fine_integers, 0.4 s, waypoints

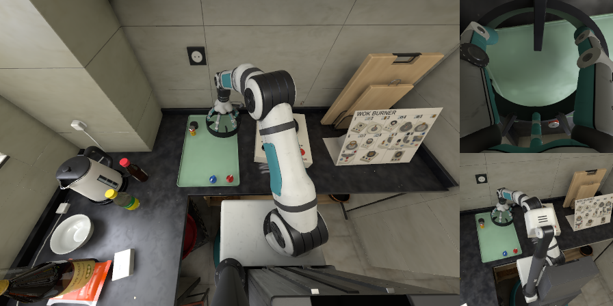R 661 220 87, -3 4 -100, -50 87 5, 158, tips 0 -90 141, 87 -28 146, 54 73 146, -54 73 147, -86 -28 146. Base. Camera 13 188 759, 53 -1 -85, -1 -100 0
66056,21989,8724,8058,-30167,-689,15810,0,-8976,14129,8717,-2837,14624,5406,7313,14632,-5351,7311,14652,-8639,-2831,14623,0,0,0

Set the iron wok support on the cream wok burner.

65096,15445,13693,5320,-30791,-638,15810,0,-14105,9640,13905,-4201,8906,8288,11860,8894,-8283,11960,8899,-13947,-4046,8901,-5,0,2
